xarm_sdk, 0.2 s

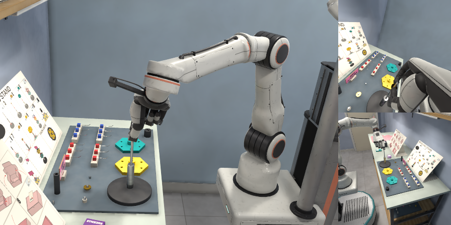R 533 138 216, 21 -8 -97, -9 -99 6, 6, tips 24 46 154, 25 83 157, 9 64 91, -14 60 82, -31 59 74. Base. Camera 543 1111 721, -11 -91 -40, -99 8 9
arm.set_servo_cartesian([532.9, 137.9, 216.1, 176.3, -12.6, -4.3])
arm.set_gripper_position(35)
arm.move_thumb(24.4, 46.3, 154.2)
arm.move_index(25.4, 82.9, 156.6)
arm.move_middle(9.1, 63.5, 91.1)
arm.move_ring(-13.9, 59.6, 81.5)
arm.move_little(-31.0, 58.8, 74.2)
base.move(0.0, 0.0, 0.0)

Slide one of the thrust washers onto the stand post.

arm.set_servo_cartesian([532.9, 137.7, 187.1, 176.0, -19.1, -3.7])
arm.set_gripper_position(0)
arm.move_thumb(25.1, 48.6, 153.1)
arm.move_index(25.7, 79.4, 154.9)
arm.move_ring(-14.0, 59.8, 81.2)
arm.move_little(-30.6, 58.7, 74.2)
base.move(0.0, 0.1, 0.0)
